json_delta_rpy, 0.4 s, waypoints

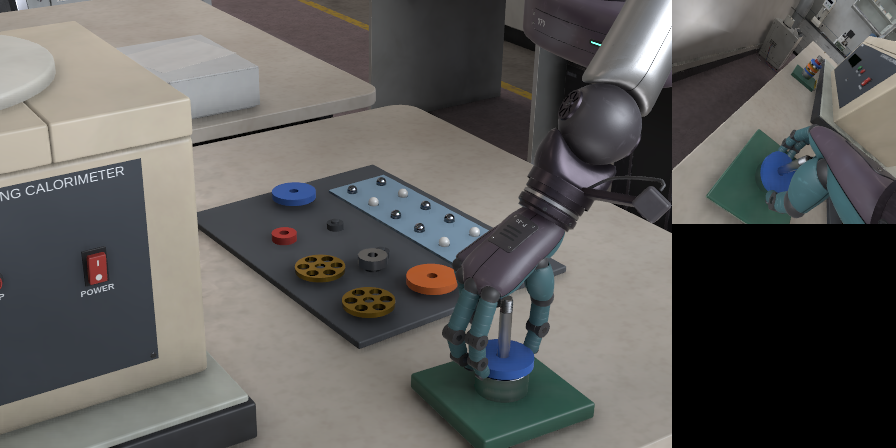R 495 373 61, 0 0 -100, 100 6 0, 52, tips 15 12 124, 24 79 125, 6 78 125, -10 43 56, -22 41 51. Base. Camera 1063 1104 631, -42 -80 -43, -88 47 -1

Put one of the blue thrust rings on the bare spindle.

{"arm": {"position": {"x": 0.1, "y": 0.7, "z": -3.4}, "rotation": {"roll": 0.1, "pitch": -0.1, "yaw": 0.0}, "grip": 0.69, "thumb": {"thumb_x": -0.2, "thumb_y": -7.6, "thumb_z": 0.0}, "index": {"index_x": -0.1, "index_y": 8.6, "index_z": 0.1}, "middle": {"middle_x": 0.0, "middle_y": 9.4, "middle_z": 0.1}, "ring": {"ring_x": 0.1, "ring_y": -1.0, "ring_z": 3.1}, "little": {"little_x": 0.0, "little_y": 0.0, "little_z": 3.0}}, "base": {"forward": -0.1, "left": -0.2, "turn_left": 0.0}}
